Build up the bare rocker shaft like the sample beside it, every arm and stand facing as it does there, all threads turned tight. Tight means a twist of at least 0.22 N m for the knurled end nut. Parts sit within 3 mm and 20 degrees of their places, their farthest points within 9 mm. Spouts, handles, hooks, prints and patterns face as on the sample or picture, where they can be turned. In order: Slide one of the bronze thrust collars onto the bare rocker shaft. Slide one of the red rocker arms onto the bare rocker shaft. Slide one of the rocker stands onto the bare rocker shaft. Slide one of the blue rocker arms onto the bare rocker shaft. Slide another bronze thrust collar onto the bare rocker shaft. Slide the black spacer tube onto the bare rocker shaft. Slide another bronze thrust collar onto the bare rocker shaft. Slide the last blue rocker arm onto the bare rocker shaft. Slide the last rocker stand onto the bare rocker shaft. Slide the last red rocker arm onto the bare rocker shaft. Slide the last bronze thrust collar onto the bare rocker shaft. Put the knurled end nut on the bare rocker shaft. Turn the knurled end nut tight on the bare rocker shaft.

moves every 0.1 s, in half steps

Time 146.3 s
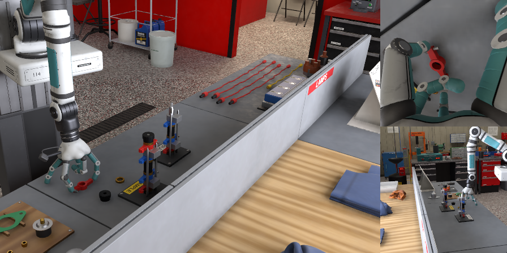C526 R416707557519597485537507593125t500448647i608464632m566592632r474538647l520506593e401545575

hold
R504512500
Rt500504499i501501500m501500500r501494498
Rt500506499i501501501m501500501r501490497
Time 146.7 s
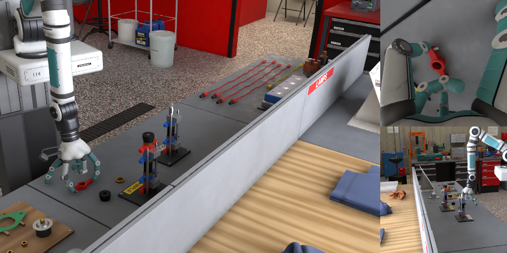C526 R417707557519597484537508593126t500448647i609464631m568593631r474539647l520506593e401545575

Rt500508498i499502502m500499502r501488497
Rt500510497i498502503r502485496
Rt500512497i497502503m498496504r505483496
R501502503t500514497i496502504m497495504r507483495
